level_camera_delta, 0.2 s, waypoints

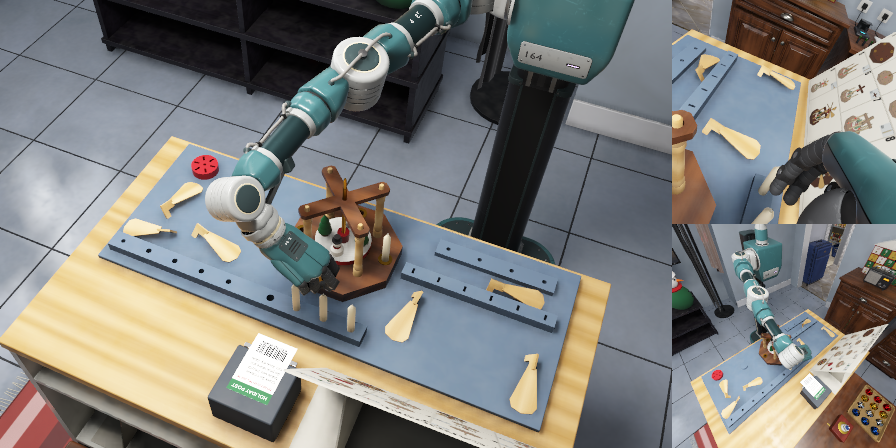R -25 990 696, 12 97 20, 84 1 -54, 25, tips 15 26 125, 24 67 126, 6 67 125, -10 41 66, -21 39 59. Base. Camera 1948, 1 78 63, 100 -1 0

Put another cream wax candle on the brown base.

R465514500499534500501t500500500i500500500m500500500r500500500l500500500 B500500500
